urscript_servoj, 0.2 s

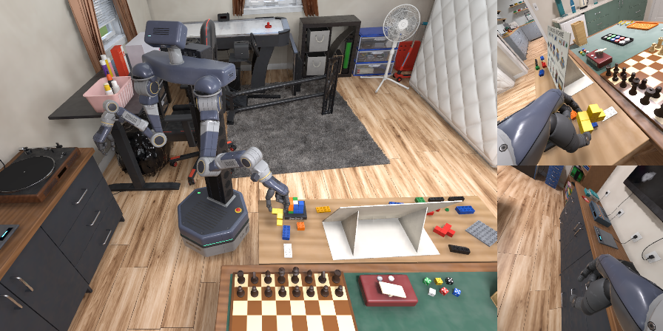R joints -6 12 34 131 11 -109 -23, 380 -282 162, 0 0 -100, 100 0 0, 16, tips 15 25 124, 15 69 125, 7 43 74, -10 40 66, -21 39 60. L joints 32 42 43 90 -36 -80 37, 304 685 156, 31 11 -94, 40 -92 2, 24, tips 15 -20 124, 15 -74 125, 6 -45 63, -10 -43 56, -22 -42 51. Torso joints 560. Base. Camera 987 1027 1021, -64 -44 -64, -53 85 -5
servoj([-0.1056, 0.2176, 0.5867, 2.2925, 0.1845, -1.8952, -0.3947]) # right
rq_move(213) # right
set_thumb([0.015, 0.025, 0.124]) # right
set_index([0.015, 0.069, 0.125]) # right
set_middle([0.007, 0.043, 0.074]) # right
set_ring([-0.010, 0.040, 0.066]) # right
set_little([-0.021, 0.039, 0.060]) # right
servoj([0.5522, 0.7359, 0.7485, 1.5673, -0.6232, -1.3880, 0.6437]) # left
rq_move(190) # left
set_thumb([0.015, -0.020, 0.124]) # left
set_index([0.015, -0.074, 0.125]) # left
set_middle([0.006, -0.045, 0.063]) # left
set_ring([-0.010, -0.043, 0.056]) # left
set_little([-0.022, -0.042, 0.051]) # left
set_torso([0.560])
set_base([0.000, 0.000, 0.0000])

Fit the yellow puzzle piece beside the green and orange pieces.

rq_move(212) # right
set_middle([0.007, 0.043, 0.075]) # right
servoj([0.6122, 0.8539, 0.6716, 1.4935, -0.7799, -1.5234, 0.5692]) # left
rq_move(231) # left
set_thumb([0.015, -0.031, 0.122]) # left
set_index([0.016, -0.063, 0.123]) # left
set_ring([-0.010, -0.044, 0.055]) # left
set_little([-0.021, -0.041, 0.052]) # left
